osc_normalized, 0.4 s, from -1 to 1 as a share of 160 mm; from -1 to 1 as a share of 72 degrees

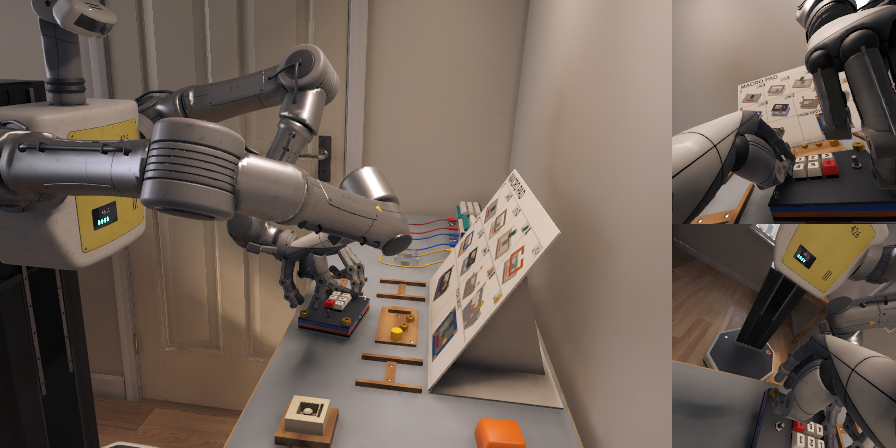R 510 -58 60, 0 0 -100, -94 35 0, 19, tips 16 33 134, 26 69 136, 7 68 136, -11 44 71. L 572 44 37, 59 -30 -75, -81 -21 -55, 0, tips 19 -51 131, 26 -63 136, 7 -63 136, -11 -44 71. Base. Camera 708 -917 481, -16 94 -30, 98 18 2

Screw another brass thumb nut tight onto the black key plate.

[0.002, 0.001, -0.102, -0.004, 0.003, 0.031, 0.62, 0.000, 0.000, 0.000, 0.000, 0.000, 0.000, 0.000, 0.000, 0.000, 0.000, 0.000, 0.000, -0.001, -0.005, 0.018, 0.000, 0.000, 0.000, 0.25, 0.000, 0.000, 0.000, 0.000, 0.000, 0.000, 0.000, 0.007, -0.006, 0.000, 0.000, 0.000, 0.000, 0.000, 0.000]
